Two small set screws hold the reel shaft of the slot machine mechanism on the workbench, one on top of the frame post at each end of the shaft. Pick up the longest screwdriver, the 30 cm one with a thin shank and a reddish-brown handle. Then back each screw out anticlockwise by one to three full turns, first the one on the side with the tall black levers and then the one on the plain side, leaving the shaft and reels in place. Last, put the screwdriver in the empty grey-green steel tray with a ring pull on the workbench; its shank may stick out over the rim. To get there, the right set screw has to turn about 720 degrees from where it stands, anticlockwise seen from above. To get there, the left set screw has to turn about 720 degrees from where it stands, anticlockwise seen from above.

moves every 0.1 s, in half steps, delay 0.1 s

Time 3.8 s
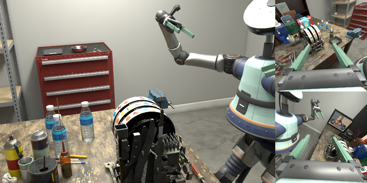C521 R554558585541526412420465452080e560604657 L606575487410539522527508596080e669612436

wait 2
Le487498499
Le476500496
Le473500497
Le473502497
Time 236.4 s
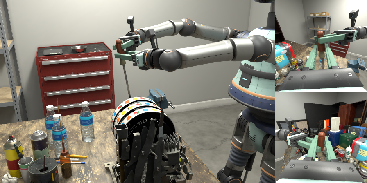C521 R480554503471498404405514529022e556552600 L480559505429505570569491571022e593553477

hold
hold
R501510499503500500513 Le503504494
L499502499
R499506499503504497500 L497504497500494500500
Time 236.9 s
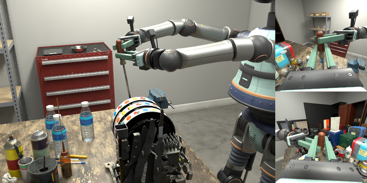C521 R480554502471499404405513529023e556552600 L480559504429505570569491572022e593553476

R497494500503518500500e498482531 L499506499497480500500e530472462
R500492500504528501500 L501506499496470502500
R500494500504532501500 L503508500494468500500
R499500499506530500500 L501510499496468499500
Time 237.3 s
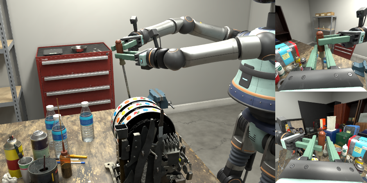C521 R479555502460501408409513540035e555549606 L480559503420505559559492580022e598549469

R497504500504526498500 L501512499496470499500
R497502500504526498500e485558516 L500512500496474499500
R494500503504526498500 L499510501496476499500
R494498503503526500500 L499510501496476499500
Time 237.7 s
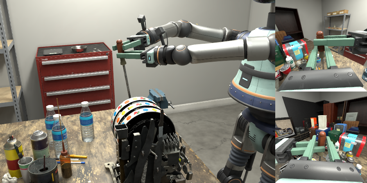C521 R480555502442504419419512558035e552556611 L480560503409506540540495592022e603550462

R496500502501520501465 L501508493499478499500
R497500500501510501500 L500506492e496550493
L500506494501496499500e500516497
R500500500500500500500 Le501504499
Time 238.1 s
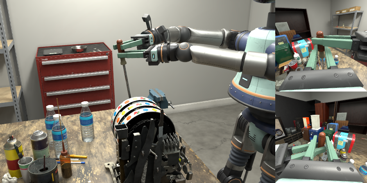C521 R479555503431505428429510569024e552562609 L480561502404507526526497596022e603564459

hold
hold
L499506499500500497513
R501502499
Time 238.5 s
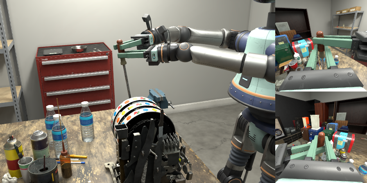C521 R479555503431505428429510569022e552562609 L480561502404507526526497597022e603564458

R501504499499498499500 L499506501500504497500
R501506499499490499500 L499500504501510499500
R501506499499484499500 L499502510503516500500
R501506499499484499500 L499504507503518500500
